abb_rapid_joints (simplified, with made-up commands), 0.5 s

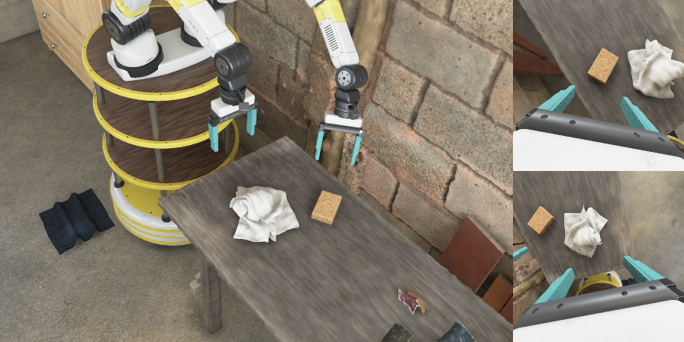R joints -9 35 -5 83 -7 63 8, 662 -125 292, 0 0 -100, 0 -100 0, 110. L joints 22 54 20 77 -7 37 -49, 768 192 126, 26 -31 -92, -66 -75 7, 101. Camera 1624 -768 1379, -55 42 -73, 58 82 3
T_ROB_R: MoveAbsJ [-8.9,34.5,-4.9,83.1,-7.2,63.3,8.2], v10, fine, tool0;
T_ROB_R: g_MoveTo 110.0;
T_ROB_L: MoveAbsJ [22.1,54.4,20.0,77.0,-6.8,37.3,-48.7], v10, fine, tool0;
T_ROB_L: g_MoveTo 101.0;

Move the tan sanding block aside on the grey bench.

T_ROB_R: MoveAbsJ [-8.9,34.5,-4.9,83.1,-7.2,63.4,8.2], v10, fine, tool0;
T_ROB_L: MoveAbsJ [20.9,70.2,28.8,59.0,-8.8,39.6,-65.0], v300, fine, tool0;
